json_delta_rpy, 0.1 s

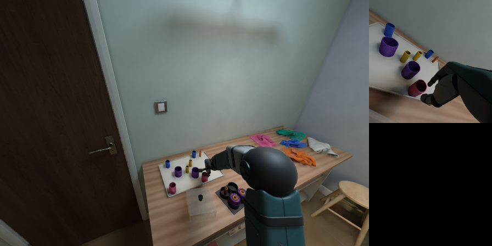R 614 53 885, 3 0 -100, 100 8 3, 14, tips 15 27 124, 15 67 125, 6 43 74. Base. Camera 32 177 1530, 90 4 -44, 4 -100 0

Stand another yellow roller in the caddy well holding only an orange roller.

{"arm": {"position": {"x": 13.1, "y": 19.3, "z": 0.0}, "rotation": {"roll": -0.2, "pitch": 0.1, "yaw": 1.6}}}
